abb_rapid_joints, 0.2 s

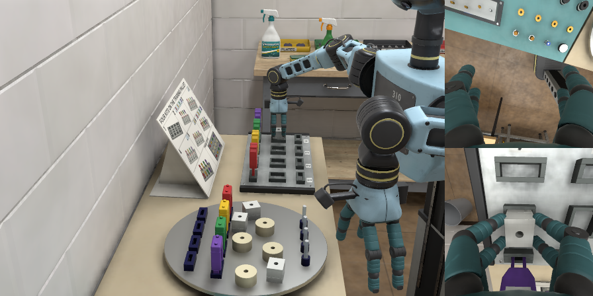R joints 100 103 -132 55 107 -63 -127, 178 -742 50, -2 -1 -100, 24 97 -1, 32, tips 19 -23 131, 19 25 131, -19 25 131, -19 -24 131. L joints 25 109 -12 110 -69 96 -75, 358 441 338, 0 0 -100, 0 -100 0, 112, tips 19 66 131, 19 -66 131, -19 -66 131, -19 66 131. Torso joints 798. Base. Camera 688 1088 843, -14 -90 -42, -99 16 -2
T_ROB_R: MoveAbsJ [100.1,102.8,-132.1,54.6,106.7,-63.3,-127.1], vmax, fine, tool0;
T_ROB_R: g_MoveTo 32.3;
T_ROB_R: Set_thumb [18.7,-23.1,130.7];
T_ROB_R: Set_index [18.6,25.4,131.1];
T_ROB_R: Set_middle [-18.6,24.5,131.1];
T_ROB_R: Set_ring [-18.6,-24.1,130.7];
T_ROB_L: MoveAbsJ [24.7,109.2,-12.4,110.5,-68.8,96.1,-74.6], vmax, fine, tool0;
T_ROB_L: g_MoveTo 111.7;
T_ROB_L: Set_thumb [18.6,66.1,131.0];
T_ROB_L: Set_index [18.6,-66.1,131.0];
T_ROB_L: Set_middle [-18.6,-66.1,131.0];
T_ROB_L: Set_ring [-18.6,66.1,131.0];
Set_torso [798.0];
Set_base [0.0,0.0,0.0];

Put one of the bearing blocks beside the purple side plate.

T_ROB_R: MoveAbsJ [101.7,101.8,-136.0,52.1,111.0,-62.1,-130.0], vmax, fine, tool0;
T_ROB_R: g_MoveTo 17.7;
T_ROB_R: Set_thumb [18.7,-9.4,126.9];
T_ROB_R: Set_index [18.6,4.0,124.3];
T_ROB_R: Set_middle [-18.6,4.2,124.3];
T_ROB_R: Set_ring [-18.6,-5.4,124.9];
